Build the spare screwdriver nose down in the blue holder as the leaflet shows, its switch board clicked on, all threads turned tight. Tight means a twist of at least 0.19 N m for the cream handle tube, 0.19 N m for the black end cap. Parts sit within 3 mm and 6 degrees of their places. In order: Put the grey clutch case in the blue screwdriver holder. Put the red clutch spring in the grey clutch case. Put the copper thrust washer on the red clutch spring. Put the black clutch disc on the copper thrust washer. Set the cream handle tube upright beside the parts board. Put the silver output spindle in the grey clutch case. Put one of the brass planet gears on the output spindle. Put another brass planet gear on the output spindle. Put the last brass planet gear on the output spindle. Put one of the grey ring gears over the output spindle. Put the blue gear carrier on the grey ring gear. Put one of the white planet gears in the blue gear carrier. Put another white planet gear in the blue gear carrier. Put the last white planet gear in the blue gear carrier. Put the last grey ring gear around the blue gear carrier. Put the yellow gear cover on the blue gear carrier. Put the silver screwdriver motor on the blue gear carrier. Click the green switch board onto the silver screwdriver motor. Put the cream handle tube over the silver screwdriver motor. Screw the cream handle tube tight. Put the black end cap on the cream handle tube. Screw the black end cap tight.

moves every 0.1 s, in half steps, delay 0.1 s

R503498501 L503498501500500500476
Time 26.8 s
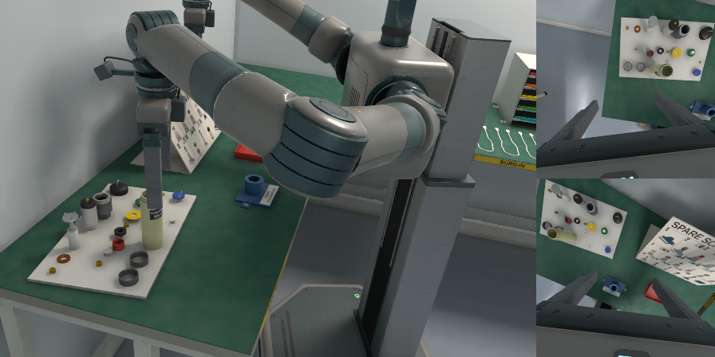C529 R464594546500600500493500600128e482540628 L463609436500600500493500600128e523555377

R502498514 L496502512
R500498534 L482510527500498500460
R497498562 L462520550500492500476
R494500590 L444532573500486500470
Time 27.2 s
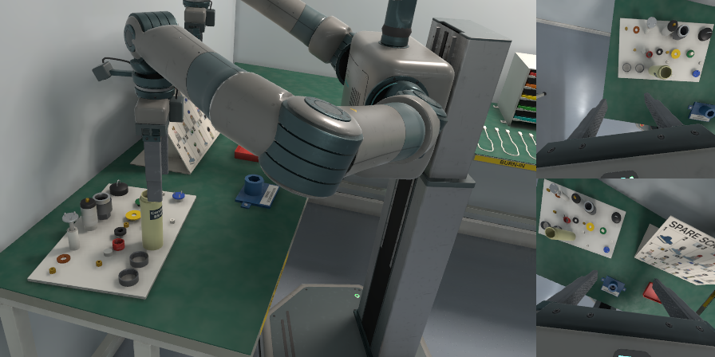C529 R464594550500600500493500600128e483541632 L461611439500600500491500600080e519555379

R492500610e543524585 L430540588500480500500
R493500620e550524589 L422544597498476501500
R494498622 L421546600499472503500
R495498620 L422548601501472502500e412508592
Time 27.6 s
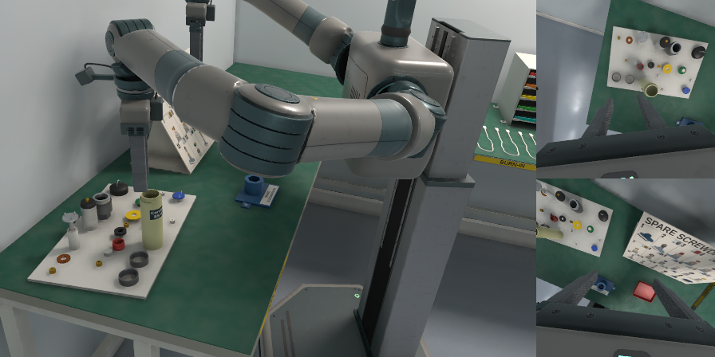C529 R462594569500600500493500600128e491545647 L448619455501600499478501598056e504556392

R493498620 L420548602501470502500
R493498620 L420548602501472502500
R493498620 L419552600501472502500
R494498618e558528561 L420554598501472502500
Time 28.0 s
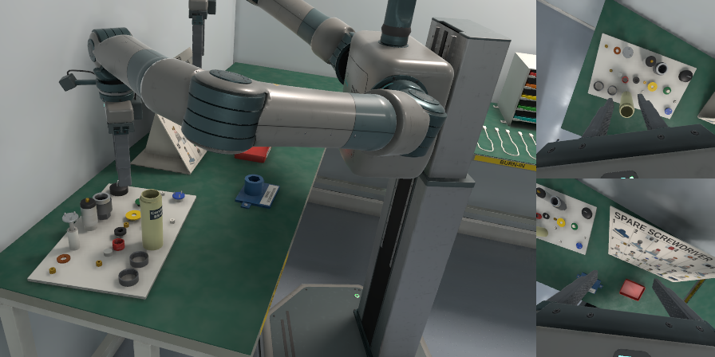C529 R461594590500600499493501600128e501551660 L434627472501600500462501593056e491559409

R493498601e550522549 L422560595501472502500
R497498581e542512537 L425566592501470504500
R498498551e526504521 L431574584501472504500
R500498525e514498510 L438584573501476504500
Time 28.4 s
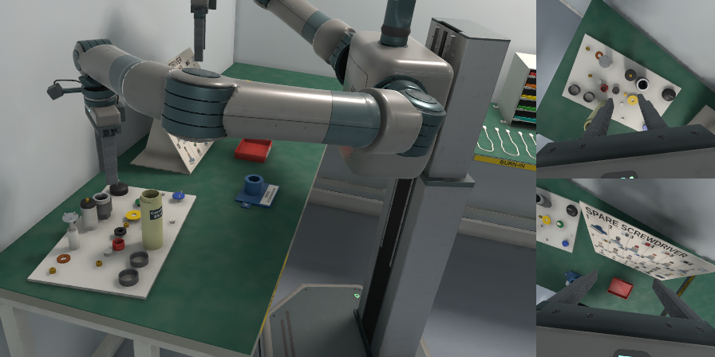C529 R460594605500600499493501600128e510554668 L421638488501600500447501585056e480565427

L454582553501482502500
R502496499 L473572532
L489550512
L499528503
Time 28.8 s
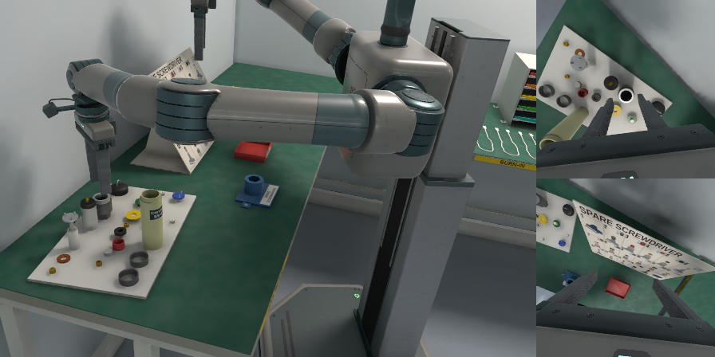C529 R459594606500600500493500600128e511553668 L415651496501600500440501580056e476573437

L502508499
hold
hold
hold
L501498497
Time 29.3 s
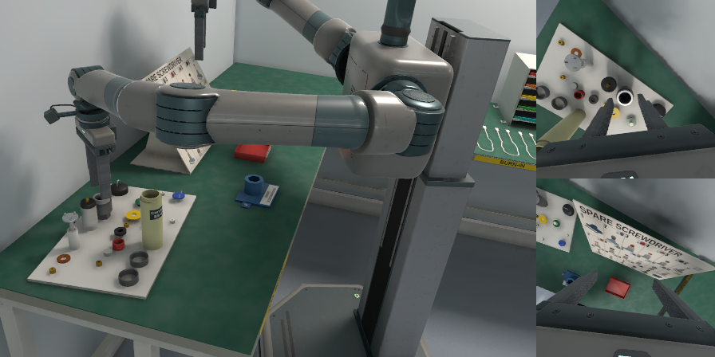C529 R459594606500600500493500600128e511553668 L415652496500600500440500580056e476574437

R503496497 L503496497
R505496496
L505496496
R503496497
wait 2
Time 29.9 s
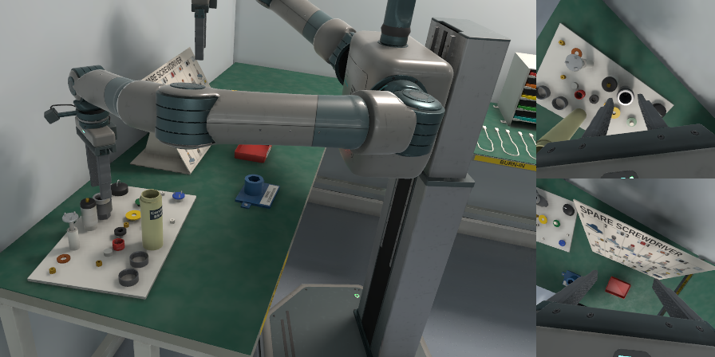C529 R460594606500600500493500600128e511553668 L415652495500600500440500580056e476574437

hold
L501514497500498500500
L501532497
L501546497
L502546499
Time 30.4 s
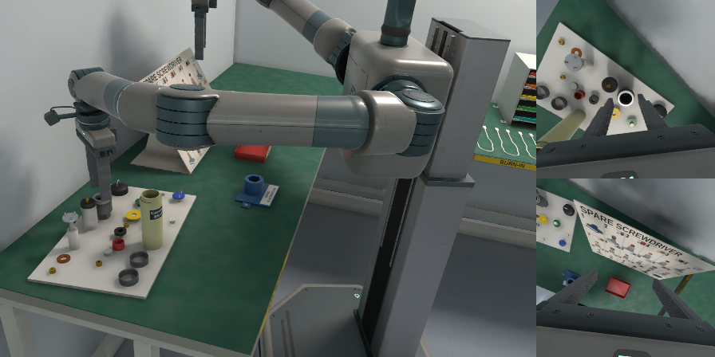C529 R460593606500600500493500600128e511553668 L415655495500600500440500580056e476576437

L502538499
L502530499
L502518499
L501508497
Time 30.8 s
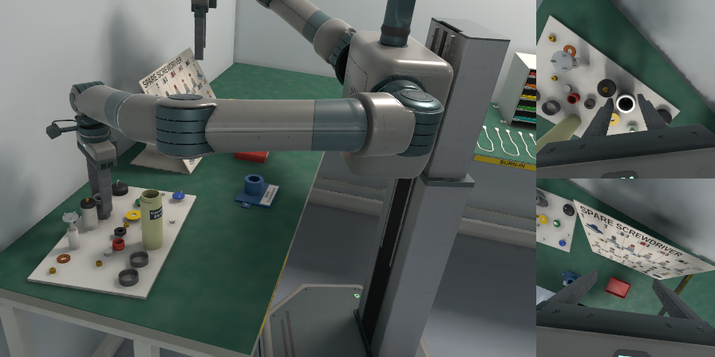C529 R460594606500600500493500600128e511553668 L415662495500600500440500580056e476580438

hold
hold
hold
hold
L502498499500500500483
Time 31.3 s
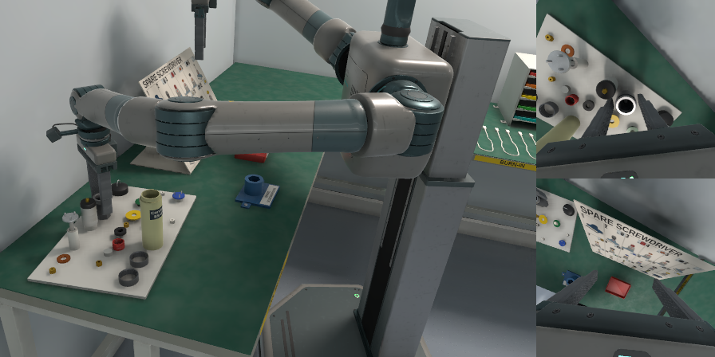C529 R460594606500600500493500600128e511553668 L415663495500600500440500580056e476580437

hold
hold
hold
L504488501501500502492
L509472501
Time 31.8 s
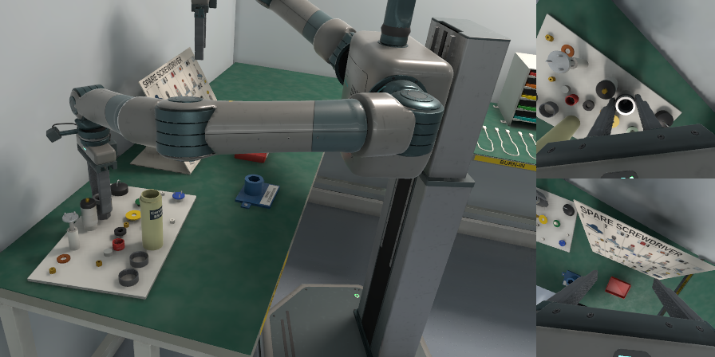C529 R460594606500600500493500600128e511553668 L415663495500600500440500580045e476580438

L526456508501498502500
L554448522500494500500
L581450536500490500500e507458483
L604456546499486498500
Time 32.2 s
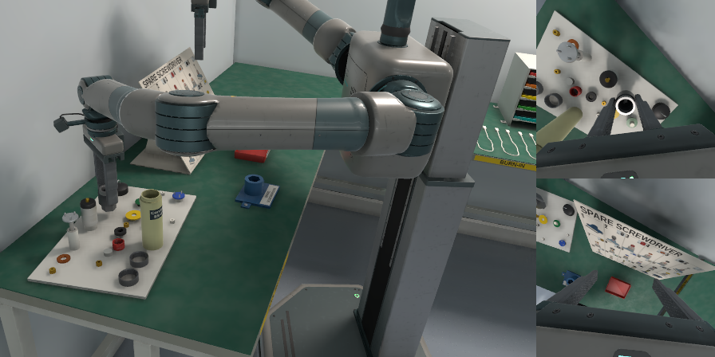C529 R460594606500600500493500600128e511553668 L422656499499600500438500578045e477574434

L616462552499482498500
L623468554501480497500
L626474556501480497500
L626478556501480497500
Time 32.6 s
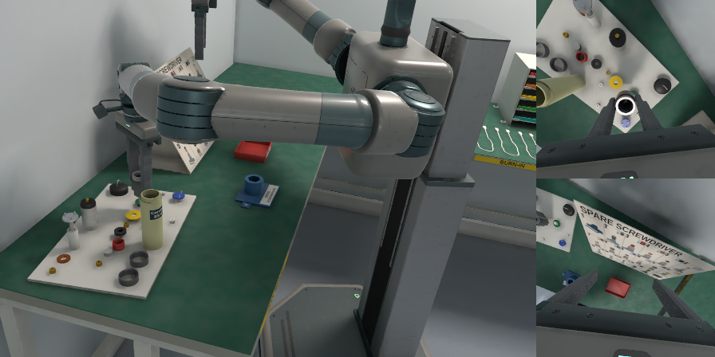C529 R460593606500600500493500600128e510553668 L441650508499600500430500571045e478568432

L626480558501480497500
L626482558500480500500
L626482558500480500500e494472533
L626484558500480500500
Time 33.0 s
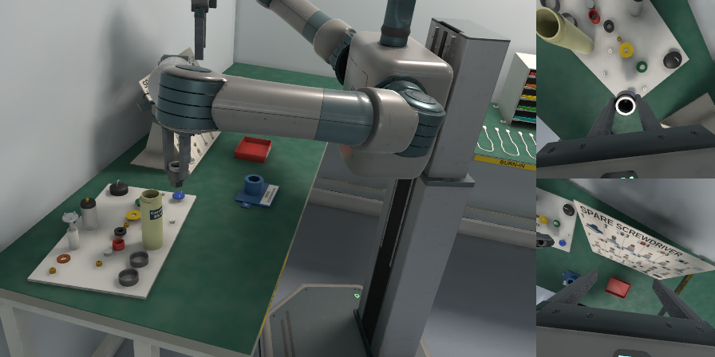C529 R460594606500600500493500600128e510553668 L462647518499600500422499562045e478564435

L626486556501480497500
L626488558501480497500
L626492558501480497500
L626494558501480497500e490486579
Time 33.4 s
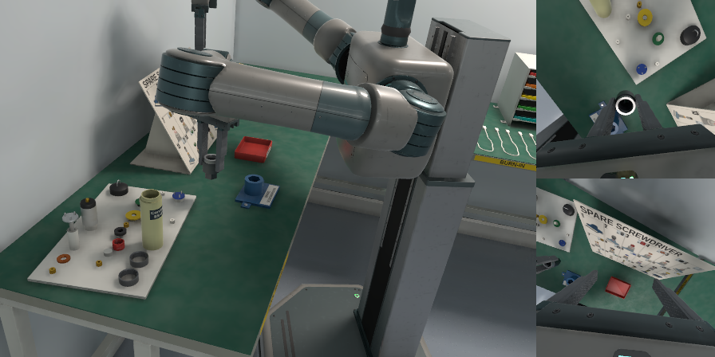C529 R460594606500600500493500600128e510553668 L483645527499600500415500552045e476560445

L623500554500482500500e491484581
L615508551500484500500e492490585
L596520542500488500500
L566530529
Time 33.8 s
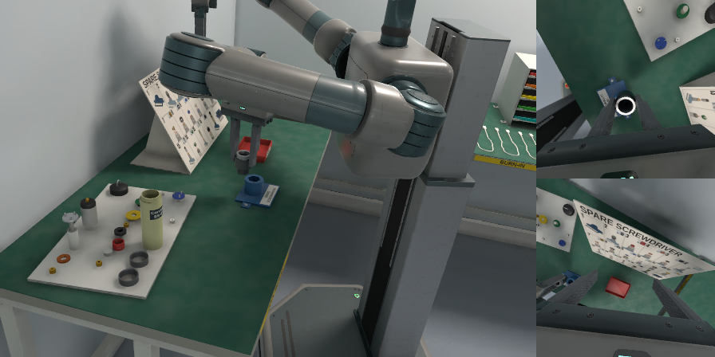C529 R460594606500600500493500600128e510553668 L502647536499600500410499544045e475558459

L536528513
L516518503
L506506500502500499500
hold
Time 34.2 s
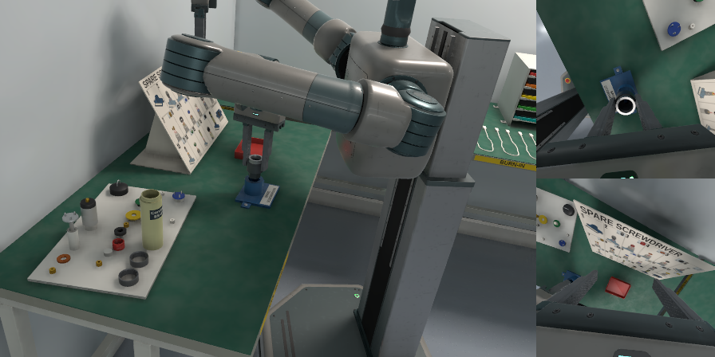C529 R459594606500600500493500600128e510553668 L507651538500600500410500543045e474561463

L502498499
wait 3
L502500499
L502504499
L500508500
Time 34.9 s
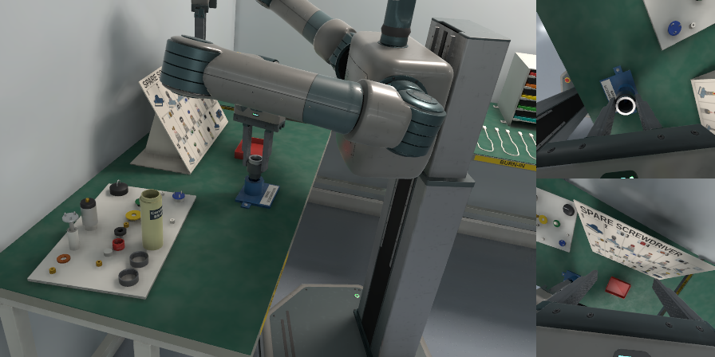C529 R460594606500600500493500600128e510553668 L507651538500600500410500543045e474561463

L502512499
L502512499
L502512499
L502512499
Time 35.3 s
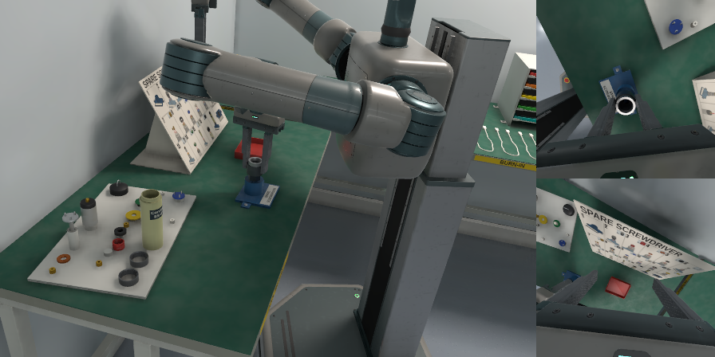C529 R460594606500600500493500600128e510553668 L507653539500600500410500543045e474563464

L502512499
L502512499
L501512497
L501510497
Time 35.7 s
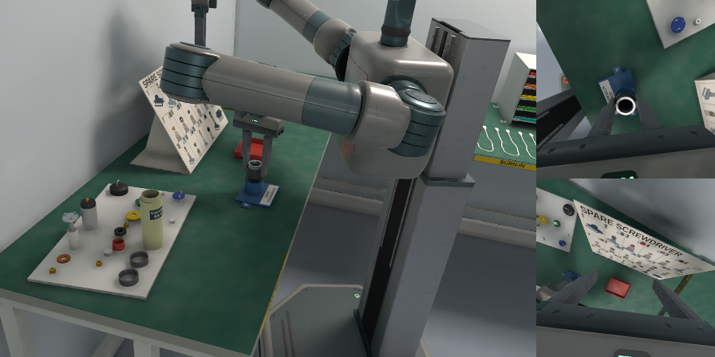C529 R460594606500600500493500600128e510553668 L507656539500600500410500543045e474565464

hold
L502502499
hold
hold
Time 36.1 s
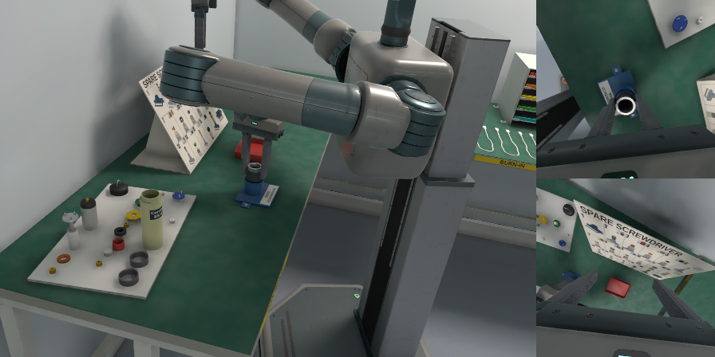C529 R460594606500600500493500600128e510553668 L507657539500600500410500543045e474565464

L502500499500500500510
hold
hold
L501498497
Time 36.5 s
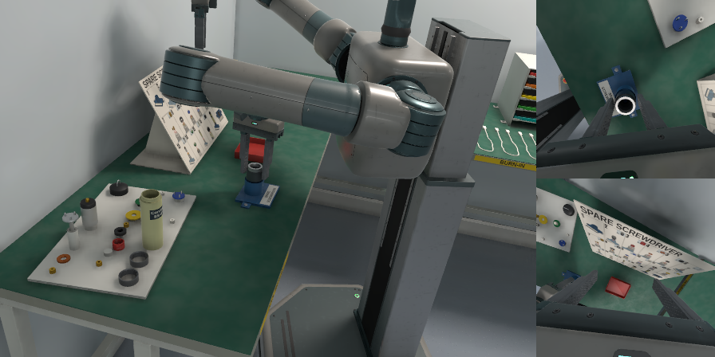C529 R460594606500600500493500600128e510553668 L507657539500600500410500543055e474566465

L503488497
L503470497
L501448497
L501430497
L496412493
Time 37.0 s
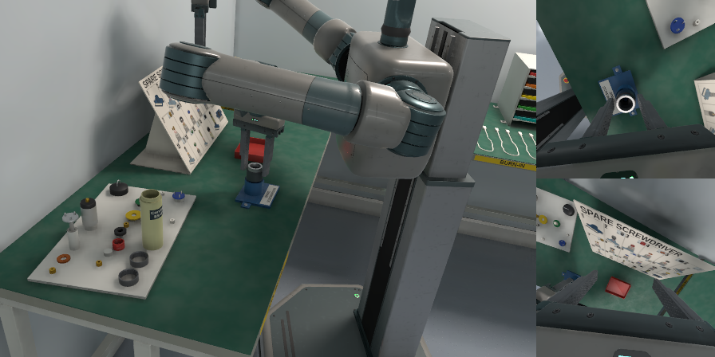C529 R460594606500600500493500600128e510553668 L507652539500600500410500543055e474561463

L488394483e517430461
L472386467500502500494e521430441
L455388452e524436419
R503498497 L438404434499502498490e525456403
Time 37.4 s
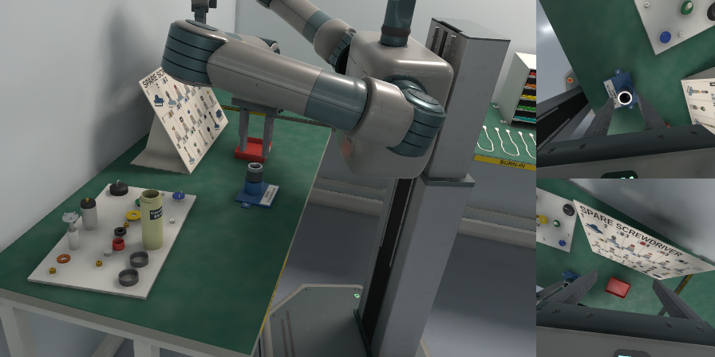C529 R460593606500600500493500600128e510553668 L503635536500600500410500543049e478549455

L424422422
L417440414500502500494
L411456407
L407470404
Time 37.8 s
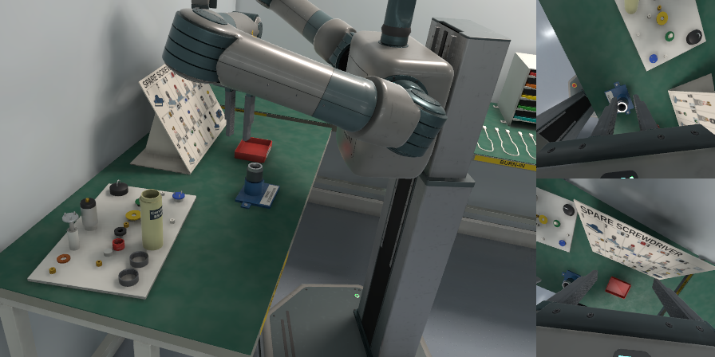C529 R460594606500600500493500600128e510553668 L490622523501600501410500544037e482546436

L407482402498502501500
L405490403
L405498403e526520426
L404502401499502503500
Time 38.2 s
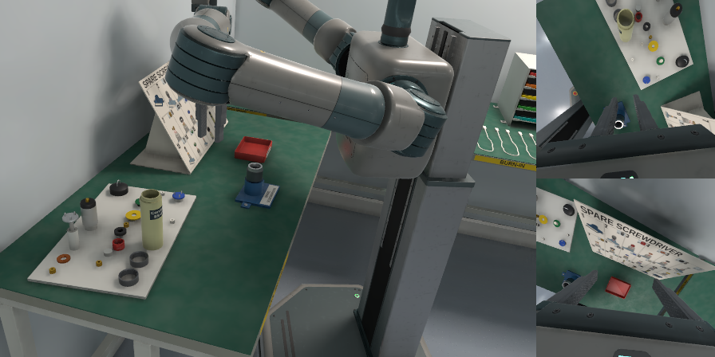C529 R460594606500600500493500600128e510553668 L474619507501600500411501545037e487550421

L404504401
L404504401
L405504403
L405508403498502501500
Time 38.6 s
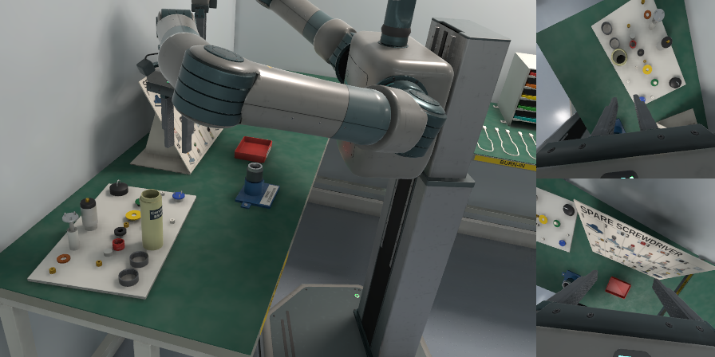C529 R460594606500600500493500600128e511553668 L457619490500600500411500546037e491554411

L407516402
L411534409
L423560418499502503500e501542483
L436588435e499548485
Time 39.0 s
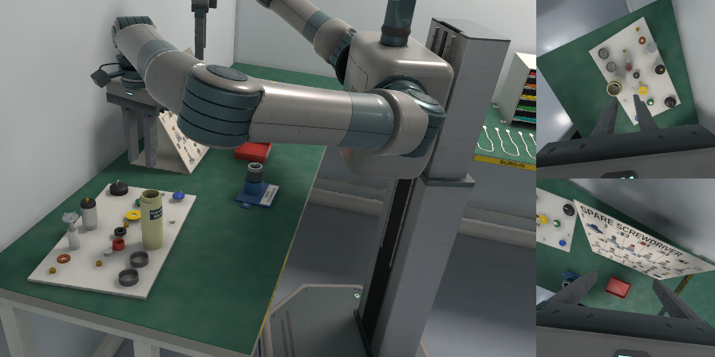C529 R460594606500600500493500600128e511553668 L441623475501600500412501547037e492560406

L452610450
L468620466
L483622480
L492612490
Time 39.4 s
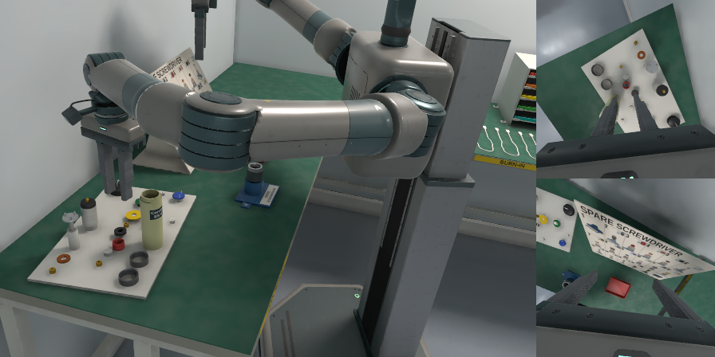C529 R460594606500600500493500600128e511553668 L433641467501600500412501547037e491570405

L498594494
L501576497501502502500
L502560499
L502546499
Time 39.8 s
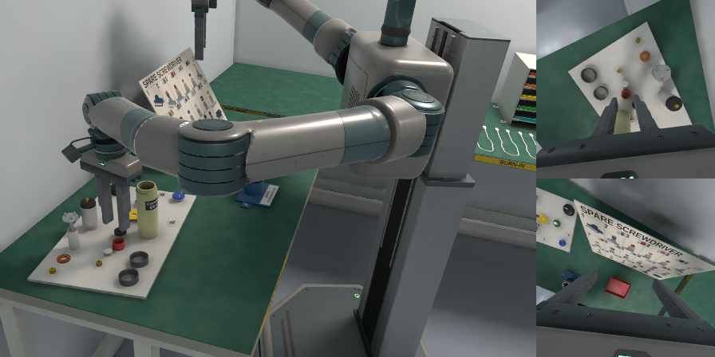C529 R460594606500600500493500600128e511553668 L432658466500600500412500548037e491578405

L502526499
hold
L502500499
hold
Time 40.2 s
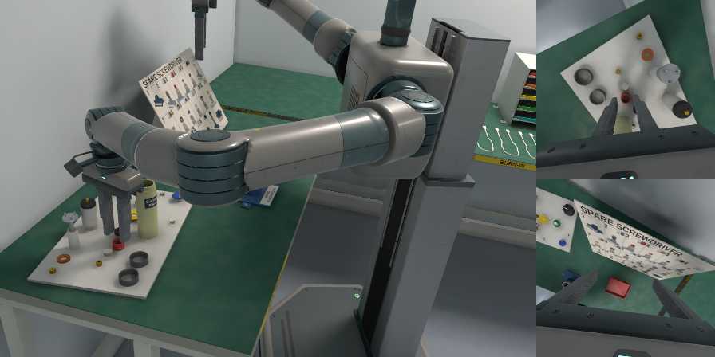C529 R460594606500600500493500600128e511553668 L432662466500600500412500548037e491580405

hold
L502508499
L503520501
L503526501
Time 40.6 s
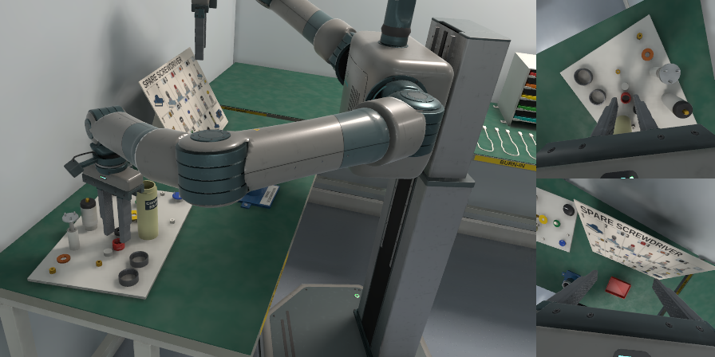C529 R460594606500600500493500600128e511553668 L432663466500600500412500548037e491581405

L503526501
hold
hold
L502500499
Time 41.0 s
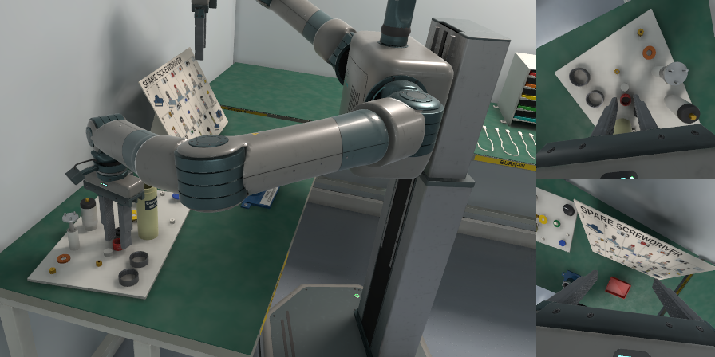C529 R460594606500600500493500600128e511553668 L432667466500600500412500548037e490583405

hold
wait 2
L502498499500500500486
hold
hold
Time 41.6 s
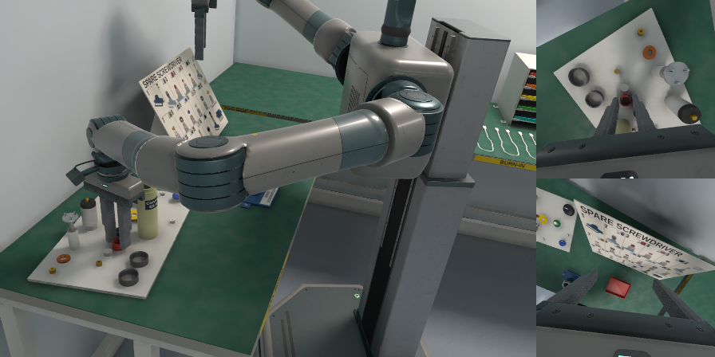C529 R460594606500600500493500600128e511553668 L432667466500600500412500548026e490583405

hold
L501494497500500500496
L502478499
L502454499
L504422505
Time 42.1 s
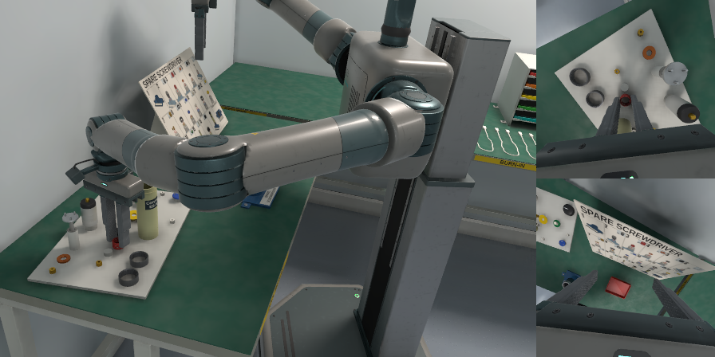C529 R460594606500600500493500600128e511553668 L432665466500600500412500548026e490582405

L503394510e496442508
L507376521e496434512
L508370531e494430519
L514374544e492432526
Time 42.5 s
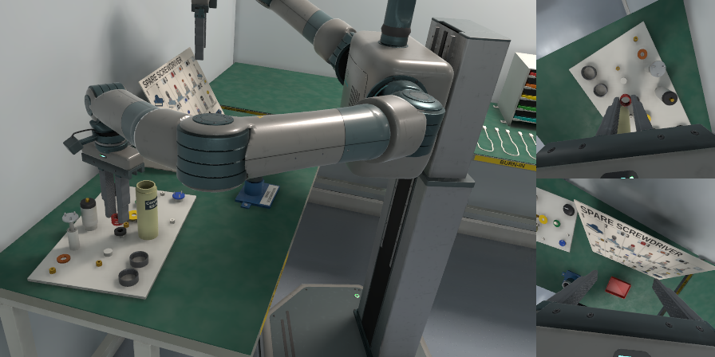C529 R460593606500600500493500600128e511553668 L433646469500600500412500548026e490571406

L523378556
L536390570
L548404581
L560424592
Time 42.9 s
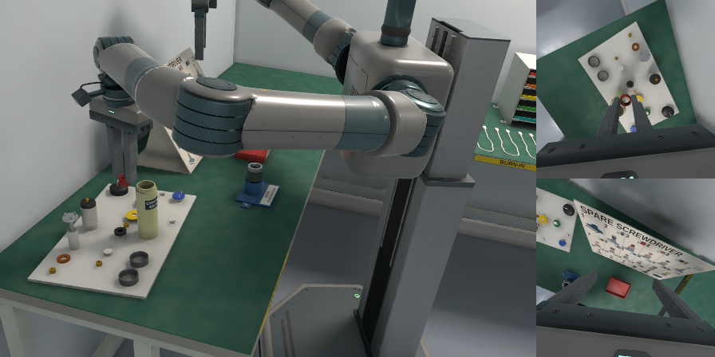C529 R460594606500600500493500600128e511553668 L438627480500600500412500548026e489560412

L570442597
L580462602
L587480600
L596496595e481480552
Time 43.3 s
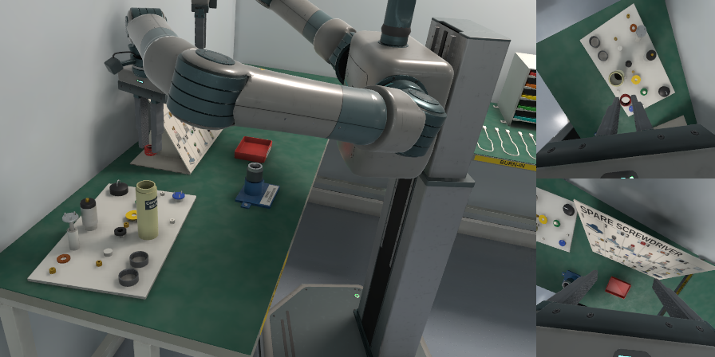C529 R460594606500600500493500600128e510553668 L450619497500600499412500548026e486554420

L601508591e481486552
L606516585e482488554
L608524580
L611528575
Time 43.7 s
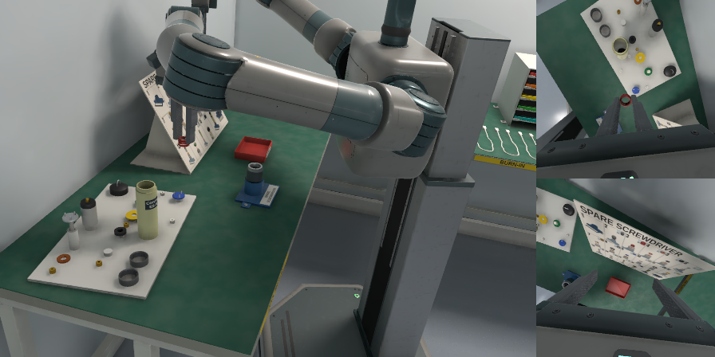C529 R460594606500600500493500600128e510553668 L467621512499600499412500548026e483551429

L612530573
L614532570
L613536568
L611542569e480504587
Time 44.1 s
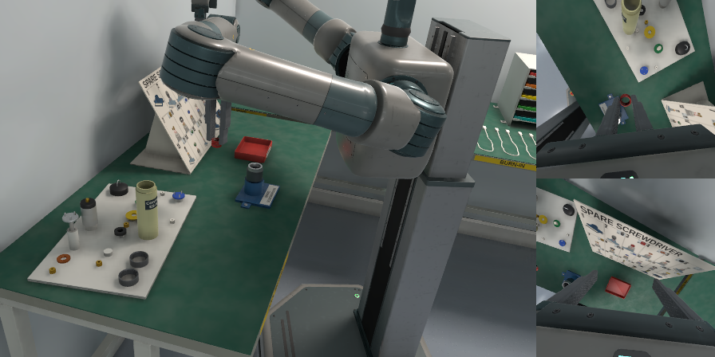C529 R460594606500600500493500600128e510553668 L486627525499600499412500548026e479551441

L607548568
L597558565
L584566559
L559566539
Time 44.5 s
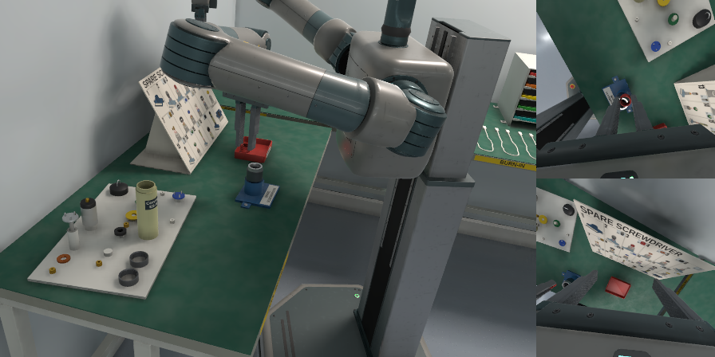C529 R460594606500600500493500600128e510553668 L502637536500600499412500548026e476553457

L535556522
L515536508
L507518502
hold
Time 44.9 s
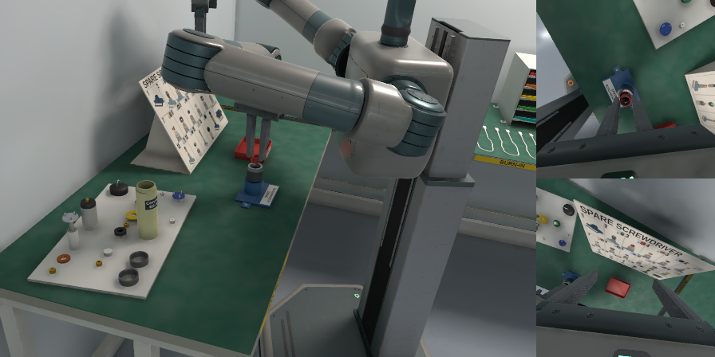C529 R460594606500600500493500600128e510553668 L507644539500600500412500548026e475559463

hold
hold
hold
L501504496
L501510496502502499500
